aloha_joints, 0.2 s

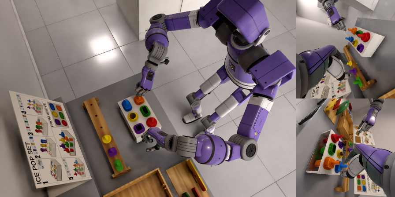R joints 78 41 -49 120 43 -71 -15, 545 -88 170, 53 -19 -83, 40 92 4, 15, tips 15 26 124, 15 68 126, 6 44 72, -10 40 66. L joints 84 40 -32 86 82 -74 -79, 637 185 218, 62 -3 -79, 5 100 0, 17, tips 15 -24 124, 15 -69 125, 7 -43 74, -10 -40 66. Torso joints 425. Base. Camera 788 426 1234, -23 -38 -90, -89 45 3
[1.460, 0.692, -0.563, 1.498, 1.425, -1.287, -1.372, 0.18, 0.015, -0.024, 0.124, 0.015, -0.069, 0.125, 0.007, -0.043, 0.074, -0.010, -0.040, 0.066, 1.353, 0.714, -0.851, 2.102, 0.757, -1.243, -0.256, 0.15, 0.015, 0.026, 0.124, 0.015, 0.068, 0.126, 0.006, 0.044, 0.072, -0.010, 0.040, 0.066, 0.425, 0.000, 0.000, 0.000]

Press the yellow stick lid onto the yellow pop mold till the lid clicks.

[1.500, 0.549, -0.645, 1.408, 1.236, -1.180, -1.253, 0.18, 0.015, -0.025, 0.124, 0.015, -0.069, 0.125, 0.007, -0.044, 0.073, -0.010, -0.041, 0.065, 1.414, 0.826, -0.782, 2.051, 1.012, -1.183, -0.475, 0.16, 0.016, 0.026, 0.124, 0.015, 0.068, 0.125, 0.006, 0.044, 0.073, -0.010, 0.040, 0.066, 0.425, 0.000, 0.000, 0.000]
